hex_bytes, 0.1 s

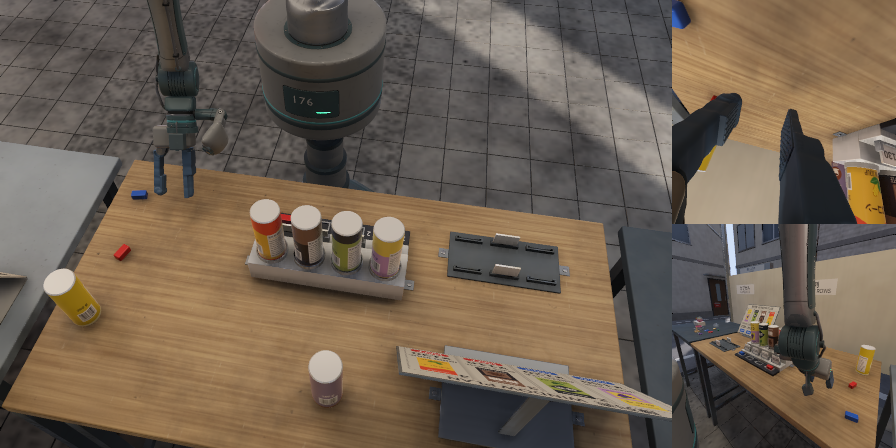R -350 944 770, -2 77 -64, 100 -1 -4, 47. Base. Camera 1017, -1 81 58, 100 1 0

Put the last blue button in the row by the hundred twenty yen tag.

8736F97F37E48087E07A5800800800
